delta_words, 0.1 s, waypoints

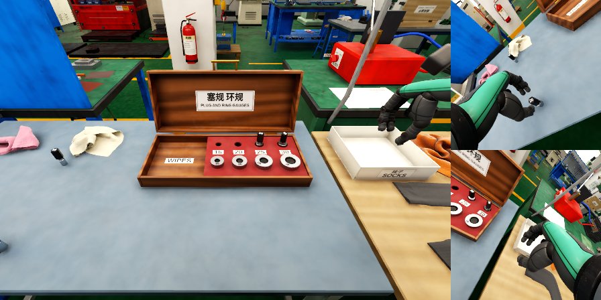R 356 246 341, 0 100 0, 5 0 100, 32, tips 15 23 124, 24 70 125, 6 70 125, -10 40 66, -21 40 59. L -490 366 186, 0 100 0, -2 0 -100, 33, tips 15 -23 124, 23 -71 125, 6 -71 125, -10 -40 66, -22 -39 60. Base. Head 0 33. Camera 451, 0 66 75, 100 0 0

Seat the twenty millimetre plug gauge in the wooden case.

R away 1 tipaway 0 close 1t500500500i500500500m500500500r500500500l499500500 L down 12 away 1 tipaway 0 open 1t500501500i500500500m500500500r500500500l500500500 B500500500 E500500
